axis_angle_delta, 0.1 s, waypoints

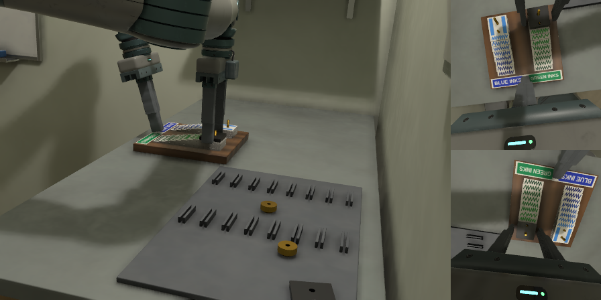R 625 -136 51, 0 0 -100, 56 83 0, 64. L 530 -6 35, 24 -16 -96, -57 -82 0, 0. Base. Camera 292 -1109 338, 33 89 -30, 94 -33 6

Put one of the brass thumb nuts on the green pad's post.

right position: 0.0 0.0 0.6; rotation: 0.40 0.37 -0.84 0.6
left position: 0.1 0.0 -0.1; rotation: 0.78 0.56 -0.28 0.5
base: 0.0 0.1 0.0
